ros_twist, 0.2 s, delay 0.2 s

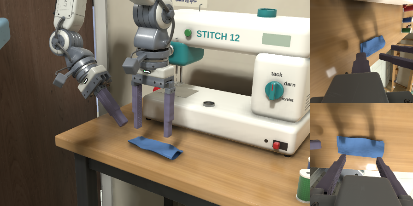R 657 144 820, 0 -1 -100, 69 -73 0, 69. L 599 238 801, 50 -54 -67, 45 -50 74, 0. Camera 515 -621 1148, 18 93 -33, 98 -19 1

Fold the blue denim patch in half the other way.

right_twist: {linear: {x: 0.000, y: 0.003, z: 0.001}, angular: {x: 0.00, y: 0.00, z: 0.00}}
right_gripper: {position: 0.069}
left_twist: {linear: {x: 0.000, y: 0.000, z: 0.000}, angular: {x: 0.00, y: 0.00, z: 0.00}}
left_gripper: {position: 0.000}
